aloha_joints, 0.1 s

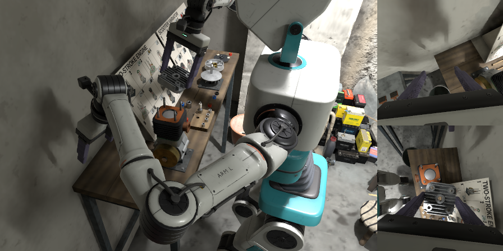R joints 114 25 -80 106 -76 90 6, 411 -16 296, 23 19 -95, 96 -22 19, 98. L joints 107 68 -88 110 -92 83 33, 508 318 230, 41 -7 -91, -17 -98 0, 93. Torso joints 346. Base. Camera 34 773 824, 29 -70 -65, -92 -39 0
[1.860, 1.193, -1.541, 1.925, -1.600, 1.447, 0.568, 0.72, 1.989, 0.442, -1.398, 1.858, -1.320, 1.566, 0.109, 0.76, 0.346, 0.000, 0.000, 0.000]

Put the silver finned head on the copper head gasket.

[1.858, 1.194, -1.541, 1.927, -1.601, 1.444, 0.569, 0.72, 1.959, 0.285, -1.364, 1.672, -1.242, 1.583, -0.072, 0.68, 0.347, 0.000, 0.000, 0.000]
